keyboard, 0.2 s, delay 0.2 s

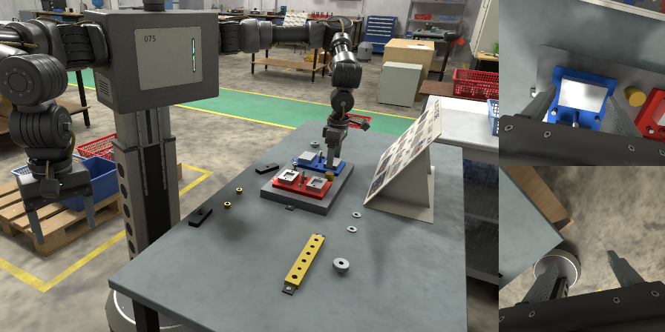R -341 421 569, 0 100 -1, -79 0 -61, 80. L 303 507 1116, 0 100 0, -46 0 -89, 80. Base. Camera 1422, 1 44 90, 100 -3 0

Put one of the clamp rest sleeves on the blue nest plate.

L> a30 r21 s14 x45
